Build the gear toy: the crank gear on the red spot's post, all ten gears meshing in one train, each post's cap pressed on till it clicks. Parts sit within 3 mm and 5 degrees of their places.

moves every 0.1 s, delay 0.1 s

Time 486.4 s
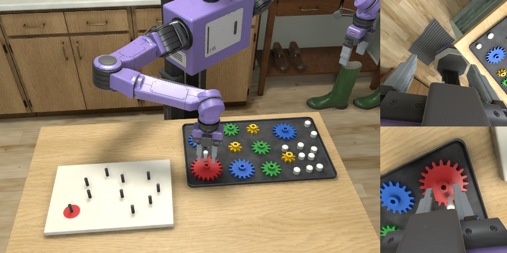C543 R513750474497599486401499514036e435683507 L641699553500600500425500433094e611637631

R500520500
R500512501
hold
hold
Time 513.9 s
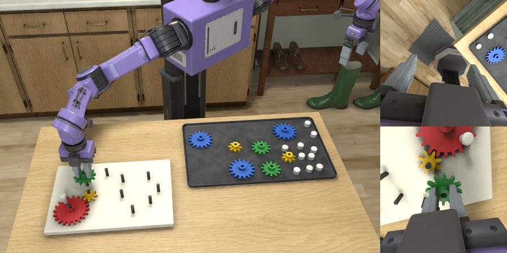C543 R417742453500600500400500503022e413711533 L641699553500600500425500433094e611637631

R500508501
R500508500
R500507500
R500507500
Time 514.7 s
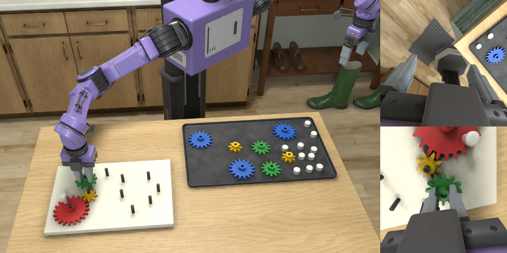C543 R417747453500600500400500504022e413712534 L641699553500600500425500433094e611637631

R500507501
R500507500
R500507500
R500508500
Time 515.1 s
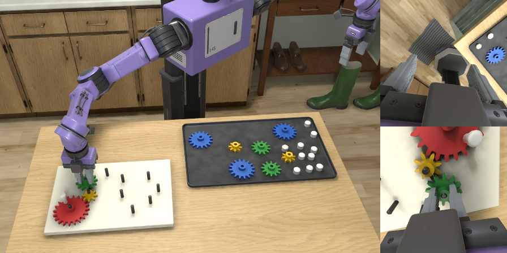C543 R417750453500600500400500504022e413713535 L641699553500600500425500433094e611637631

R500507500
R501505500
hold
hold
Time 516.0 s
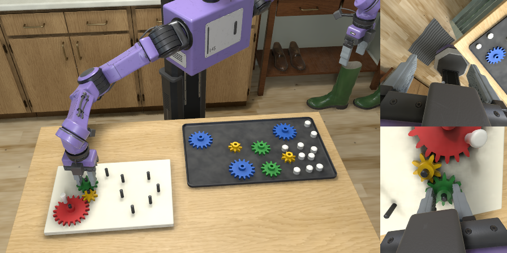C543 R417752453500600500400500503033e413714535 L641699553500600500425500433094e611637631

R500494500
R500486500e501498497
R506473503
R515461508500500500503
R529460517
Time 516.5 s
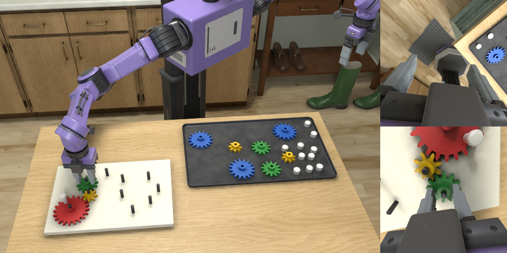C543 R418747453500600500400500504034e413712535 L641699552500600500425500433094e611637631

R544467526
R556480533e491492515
R562490537e492495515
R564497538e494497512
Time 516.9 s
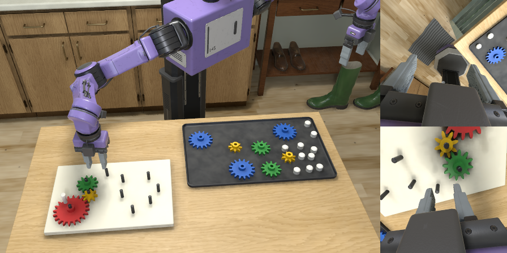C543 R432736462500600499400500503036e410709539 L641699553500600500425500433094e611637631

R564499538
R564500538
R564500538
R565500539e501491493
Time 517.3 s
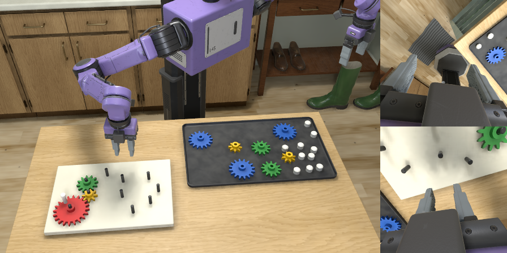C543 R452736474499600499400499504036e408706541 L641699553500600500425500433094e611637631

R565500539
R565500539
R565501538
R565501538
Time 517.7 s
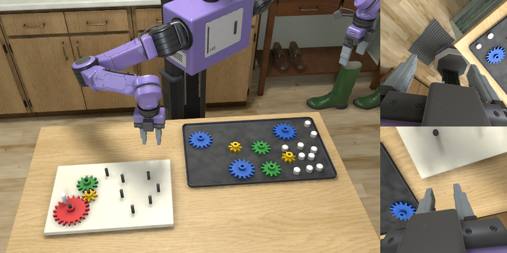C543 R473736487499600500400499504036e410702536 L641699553500600500425500433094e611637631

R565500538
R564503538
R563508538
R556519534
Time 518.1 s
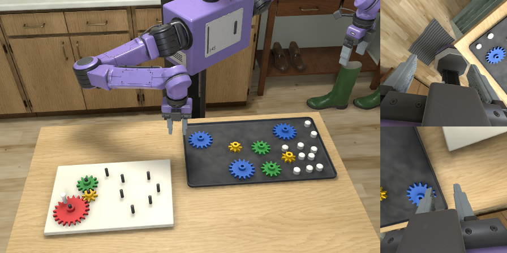C543 R493736499499600500400499504036e417695523 L641699553500600500425500433094e611637631

R545530527
R529535518
R515532510
R506523504
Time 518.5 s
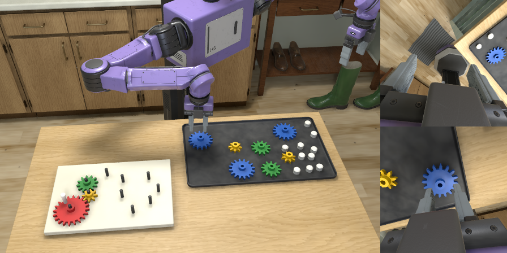C543 R507745507499600500400499504036e424692514 L641699553500600500425500433094e611637631

hold
hold
hold
hold
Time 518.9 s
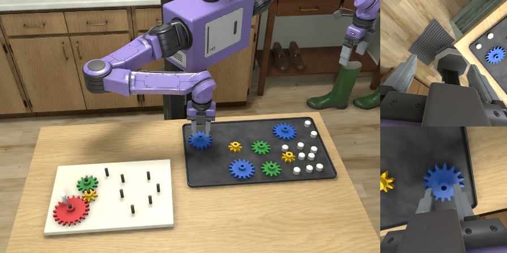C543 R508750508500600500400500504036e424692514 L641699553500600500425500433094e611637631

hold
R500506500
R499513500
R499518500
R499517500
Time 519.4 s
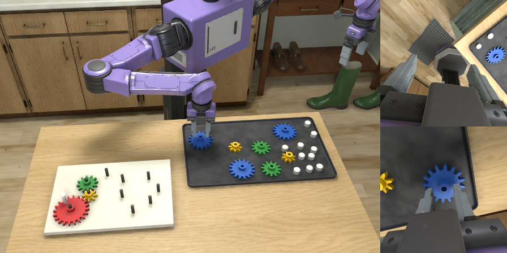C543 R508752508500600500400500504036e424692514 L641699553500600500425500433094e611637631

R500512501
hold
hold
R500500500499500500464
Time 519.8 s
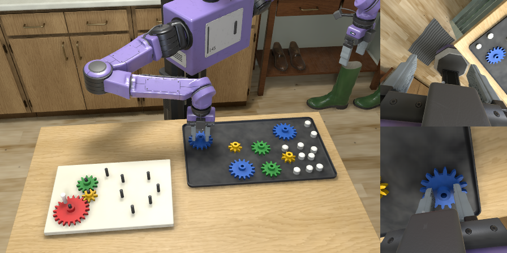C543 R508756508500600500400500504036e425692514 L641699553500600500425500433094e611637631

hold
hold
hold
R500499500
R500492500
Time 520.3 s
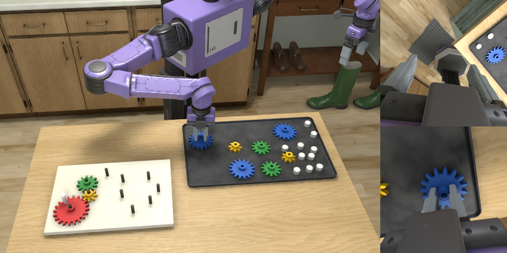C543 R508756508500600500400500504022e425692514 L641699553500600500425500433094e611637631

R499483500
R497466498500499500500
R491454495500498500500
R479449489501497500500
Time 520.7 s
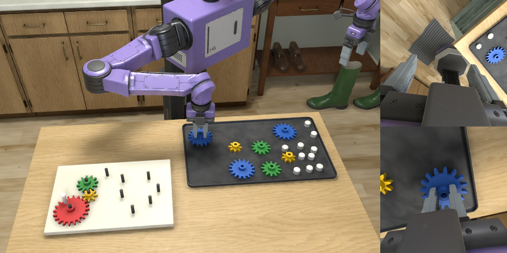C543 R507747507500600499400500503022e423692516 L641699553500600500425500433094e611637631

R466454482501497500500
R453467474501497501500
R445481468500497501500
R440492466500497501500
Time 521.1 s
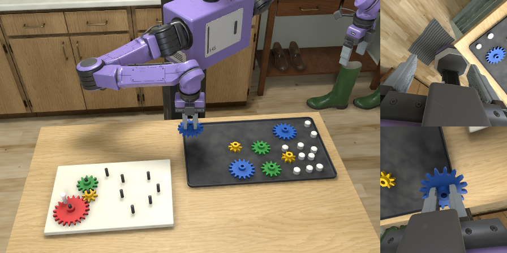C543 R494735500501600500400501499022e415697525 L641699553500600500425500433094e611637631

R438498465500497501500
R437500465500497501500
R437500465500497501500
R437500465500497501500e493516522
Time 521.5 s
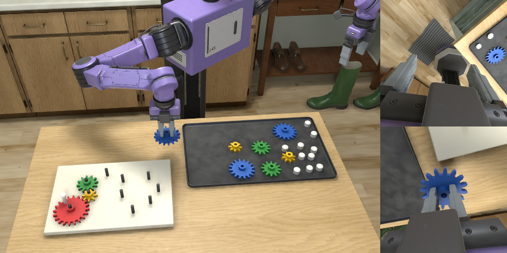C543 R475734488501600500400501496022e410703537 L641699553500600500425500433094e611637631

R438500465500497501500
R438501465500497501500
R438501465499497501500
R437502465499497501500
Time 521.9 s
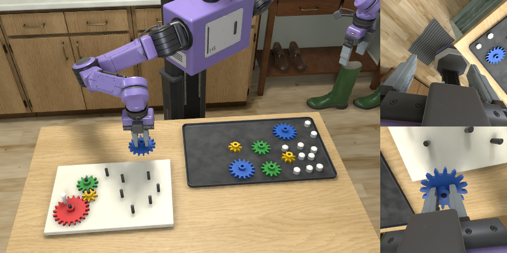C543 R455734477501600501400501492022e408707541 L641699553500600500425500433094e611637631

R438503466499497501500
R443508469500497501500
R452514473500497501500
R467518481500497501500
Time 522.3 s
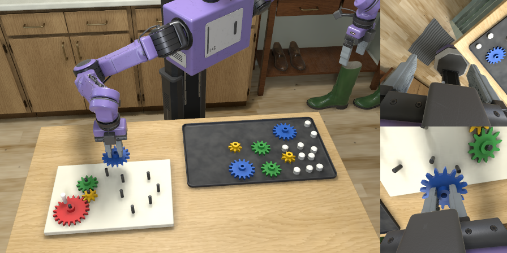C543 R436736466501600501401501489022e409709540 L641699553500600500425500433094e611637631

R481519489
R492513496
hold
hold
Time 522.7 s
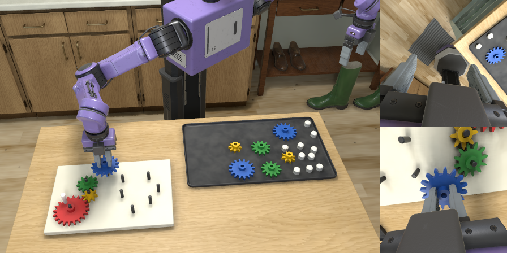C543 R431741463500600500401500487022e410712540 L641699553500600500425500433094e611637631

R500500500
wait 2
R500501500
R501502500
R501504500
R501506500
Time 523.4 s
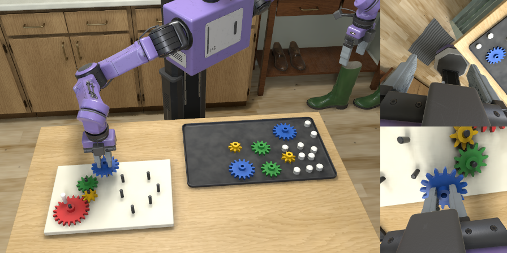C543 R431742463500600500401500487022e410712540 L641699553500600500425500433094e611637631

R500507500
R500508500
R500508500
R500507500
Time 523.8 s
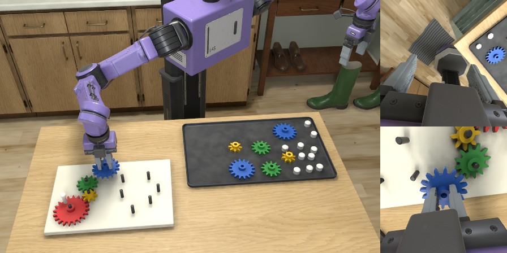C543 R431744463500600500401500487022e411714541 L641699553500600500425500433094e611637631

R500507501
R500507501
R500507501
R500507500
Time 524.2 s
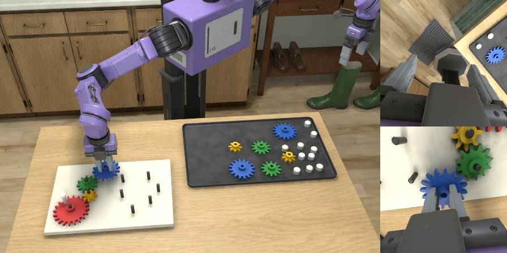C543 R431746463500600500401500487022e411715541 L641699553500600500425500433094e611637631

R500507500
R500507500
R501507500
R500507500
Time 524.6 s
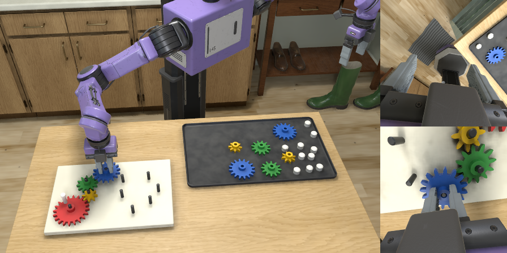C543 R431749463500600500401500487022e411716542 L641699553500600500425500433094e611637631

R500508500
R500507500
hold
hold
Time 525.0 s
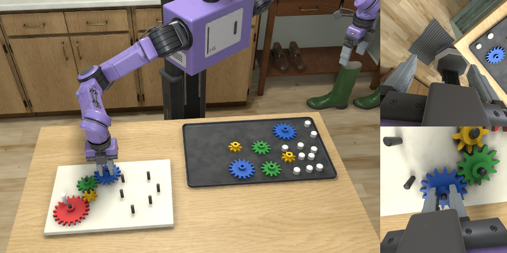C543 R431751463500600500401500487022e411717542 L641699553500600500425500433094e611637631

hold
R500501500500499500511
hold
hold
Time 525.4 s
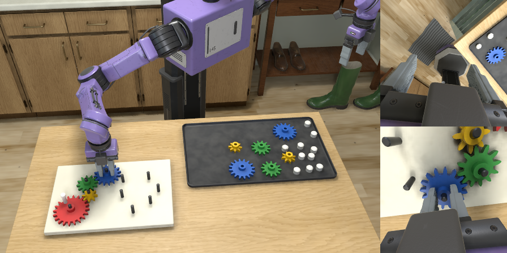C543 R431752463500600500401500487033e411717542 L641699553500600500425500433094e611637631

hold
R500497501
R500491501
R502481501
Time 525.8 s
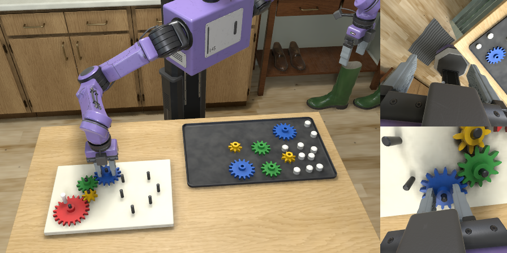C543 R431751463500600500401500486033e411717542 L641699553500600500425500433094e611637631

R510468503e497485494
R521459507500501500503
R538462512
R552472517
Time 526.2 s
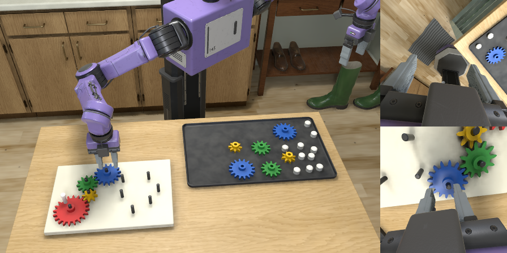C543 R439739465500600500401500487036e410711540 L641699553500600500425500433094e611637631

R563485520500500500500
R567494522e502487488
R569498522e505488483
R569500522e508487478
